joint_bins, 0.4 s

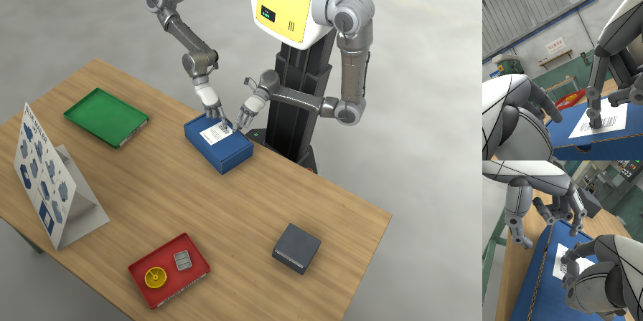R joints 28 53 -77 130 23 -40 20, 389 -73 875, 4 10 -99, 33 94 11, 0, tips 27 85 101, 31 120 131, 6 44 71, -11 40 63. L joints -3 19 -75 105 -73 -85 105, 371 36 881, 62 -1 -79, -75 -31 -58, 43, tips 12 -10 131, 17 -92 132, 7 -48 80, -11 -43 71. Torso joints 853. Base. Camera 1149 686 2052, -46 -37 -81, -66 75 4

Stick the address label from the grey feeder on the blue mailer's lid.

130 129 129 132 129 125 129 0 128 128 128 128 128 127 128 128 128 128 128 128 128 128 128 128 128 128 128 106 128 128 128 128 128 128 128 128 128 128 128 128 128 128 128 128
